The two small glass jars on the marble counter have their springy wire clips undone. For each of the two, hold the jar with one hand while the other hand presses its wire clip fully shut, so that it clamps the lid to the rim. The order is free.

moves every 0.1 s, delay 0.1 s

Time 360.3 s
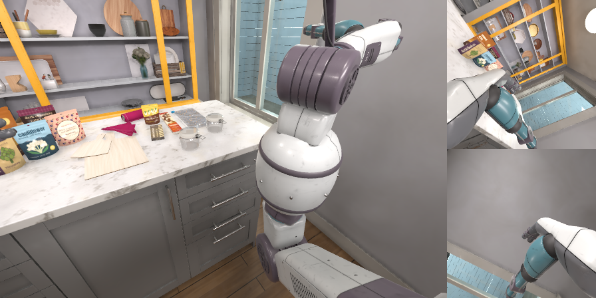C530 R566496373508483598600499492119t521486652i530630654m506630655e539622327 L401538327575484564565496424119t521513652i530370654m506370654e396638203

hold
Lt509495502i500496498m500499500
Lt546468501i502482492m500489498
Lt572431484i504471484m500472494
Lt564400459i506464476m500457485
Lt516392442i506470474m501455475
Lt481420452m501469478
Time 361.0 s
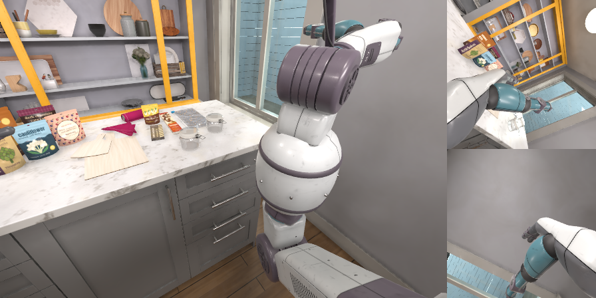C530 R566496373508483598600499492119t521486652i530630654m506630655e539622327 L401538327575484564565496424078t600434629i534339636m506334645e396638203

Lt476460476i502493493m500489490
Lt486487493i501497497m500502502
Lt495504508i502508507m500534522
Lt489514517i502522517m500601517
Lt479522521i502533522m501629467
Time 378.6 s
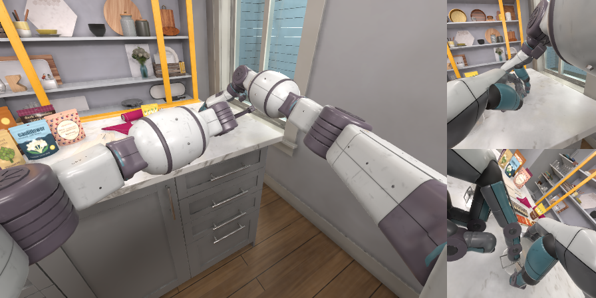C530 R492589470493597522402490514082t522506653i530610655m506607655e569552359 L506586437528583548545533417000t544404617i540364650m507450580e427553300

Rt500504500i500496500m501500500
R501500500t500499500i500496500m500501500
Rt500502500i500499500m500499500
Rt500509500i500495500m500495499 L500501500
Rt500517499i500491500m500493499 L500506500
Rt501518499i500489500m500493499 L500512501
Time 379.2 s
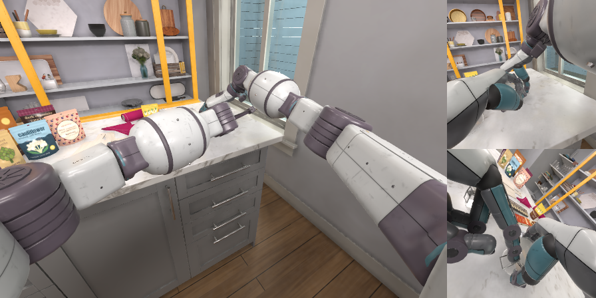C530 R492589470493597522402490514075t522510653i530606655m506605654e569552359 L507587437528583548545533417000t544404617i540364650m507450580e428554300

Rt501519499i500488499m500492499 L500514501
L500514500
L499513500
L498513502e501505499
L497511504e502503500
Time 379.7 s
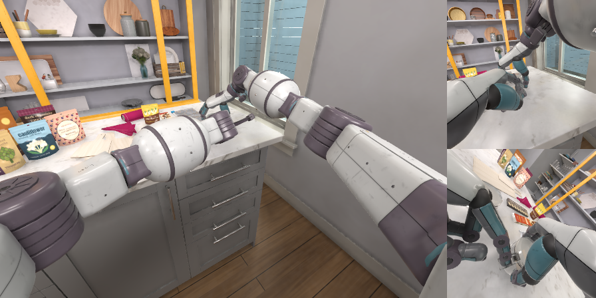C530 R492589470493597522402490514073t521510653i530605654m505604654e569552359 L506594437528583548545533417000t544404617i540364650m507450580e429558300

L497509505e502504499
L496508505e502503500
L496506505
L496504504
L497502503
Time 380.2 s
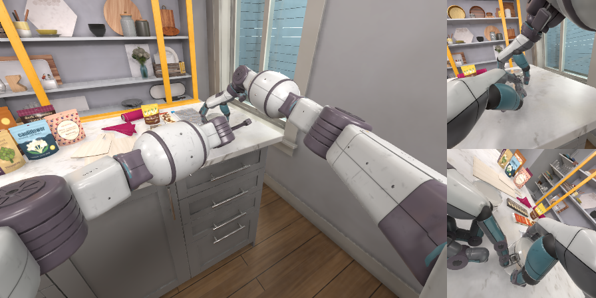C530 R492589470493597522402490514073t521510653i530605654m505604654e569552359 L505598440528583548545533417000t544404617i540364650m507450580e430559300

hold
hold
hold
Rt501510500i500494500m500497500 L503495496
Rt500499500i500499500m500499500 L506489490
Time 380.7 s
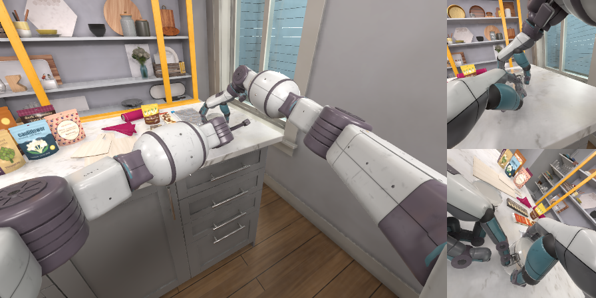C530 R492589470493597522402490514073t521510653i530605654m505604654e569552359 L504599440528583548545533417000t544404617i540364650m507450580e430559300

Ri500501500m500501500 L507484484
L505482481e487492497
Rt500499500i500501500m500501500 L501480478e481488495
R500498500i500501500m500502500 L497480475e477489493
R500489499t500495500i500506500m500506500 L492482474e475492491
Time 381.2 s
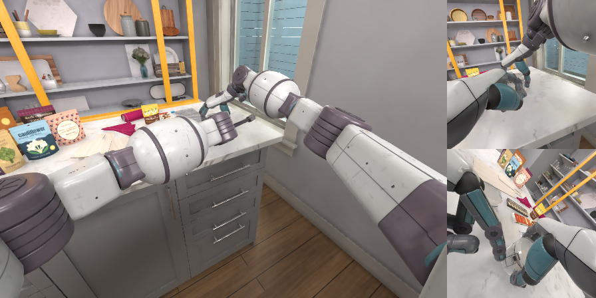C530 R492589470493597522402490514078t521508653i530607654m505605654e569552359 L506590431528583549545534417000t544404617i540364650m507450580e421555297

R501477497t500493500i499510500m500510500 L486483475e473493489
R503465491t500490500i499511500m500511500 L482485476e470491487
R504459485t500490500i500510500m500511500e521484498 L479487476e470493486
R506456480t500489500i500509500m500511500e525483497 L477490477e470494485
R507456477t500490499i500508500m501511500e526485496 L476491479e472496484
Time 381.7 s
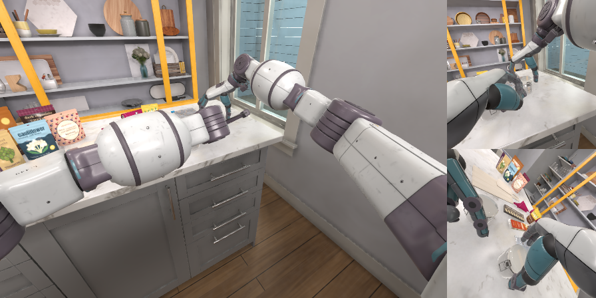C530 R493576467493597522402490514100t521498653i530619655m505617655e574547359 L499582419528582549545534417000t544404617i540364650m507450580e409553292

R508459475t500492498i500507499m501509500e526487495 L477493482e475496485
R508462476i500505499 L479496485e478498486
R507471480 L483497489e483497489
R504480486t500499500 L487498492e488498492
R502491494 L493499496e493497496
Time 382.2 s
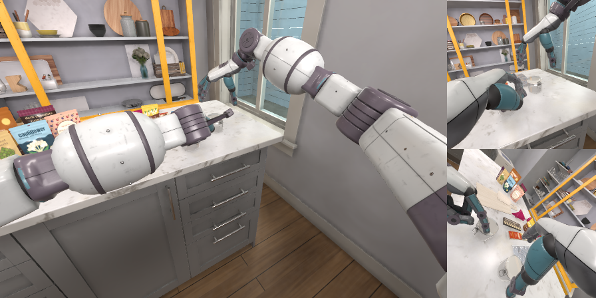C530 R497556455493597523402490514119t521487652i530628654m506630655e587540356 L488579410528583549545534417000t544404617i540364650m507450580e397551285

hold
hold
hold
L499492490
L498483478
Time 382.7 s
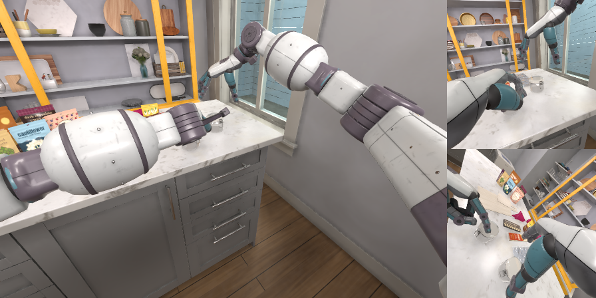C530 R497554453493597522402489514119t521486652i530629654m506630655e588539356 L486578409528583548545533417000t544404617i540364650m507450580e394550283

L497474466
L496471460e480483485
R500500499 L497475466e482483486
L498482477e489488491
L500492489e495494496
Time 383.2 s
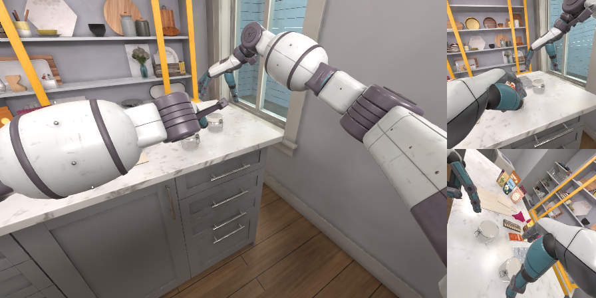C530 R497554453493597522402489514119t521486652i530629654m506630655e588539356 L484566392528582549545534417000t544404617i540364650m507450580e386544277

L500497497
hold
hold
hold
hold
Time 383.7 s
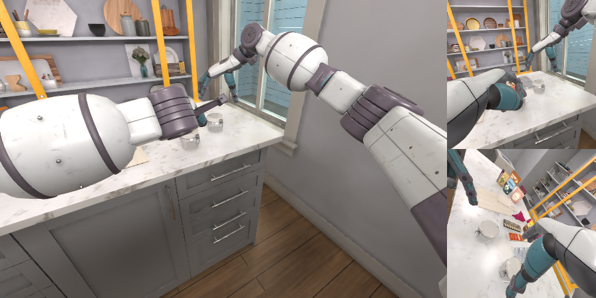C530 R497554453493597522402490514119t521486652i530629654m506630655e588539356 L484565391528583548545533417000t544404617i540364650m507450580e385543277

hold
hold
hold
hold
hold
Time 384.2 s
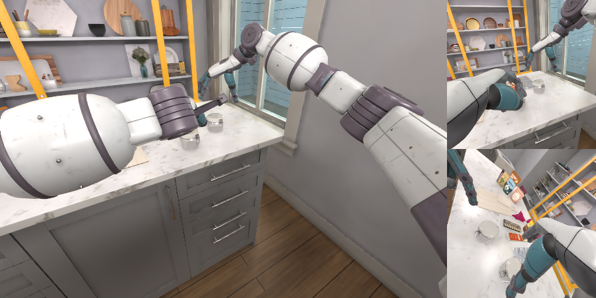C530 R497554453493597522402490514119t521486652i530629654m506630655e588539356 L484565391528583548545533417000t544404617i540364650m507450580e385543277

hold
hold
hold
hold
hold
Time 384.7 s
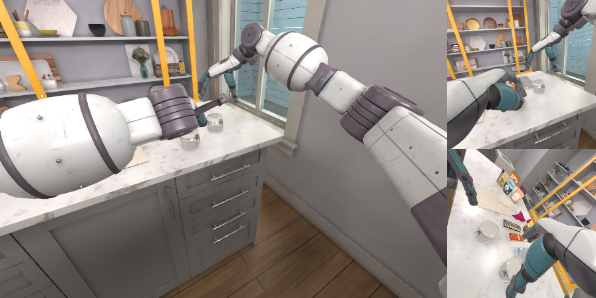C530 R497554453493597522402490514119t521486652i530629654m506630655e588539356 L484565391528583548545533417000t544404617i540364650m507450580e385543277

done
